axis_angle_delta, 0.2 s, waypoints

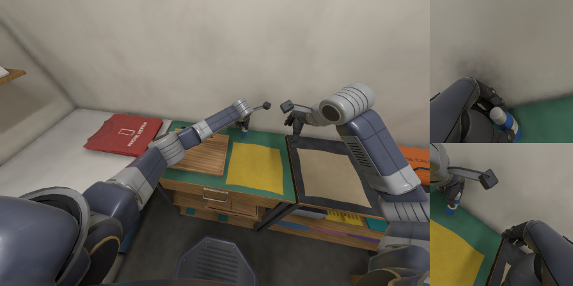R 528 -196 220, 0 0 -100, 100 0 0, 96, tips 15 -12 123, 21 106 124, 4 106 125, -13 107 122, -28 104 102. L 692 -44 83, 7 -26 -96, -97 -26 0, 22, tips 16 -28 124, 21 -65 125, 4 -64 126, -12 -59 122, -28 -61 109. Base. Camera 111 12 608, 63 12 -77, 18 -98 0

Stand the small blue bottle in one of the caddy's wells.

right position: 0.0 0.0 0.0; rotation: -0.70 -0.71 0.03 0.1
left position: -0.8 3.3 2.6; rotation: 0.02 0.01 -1.00 3.8; gripper: 0.7; thumb: 0.2 -2.5 -0.9; index: -0.1 1.6 -0.5; middle: 0.1 1.1 -0.4; ring: 0.0 0.0 0.0; little: 0.0 0.0 0.0
base: 0.0 0.0 0.0
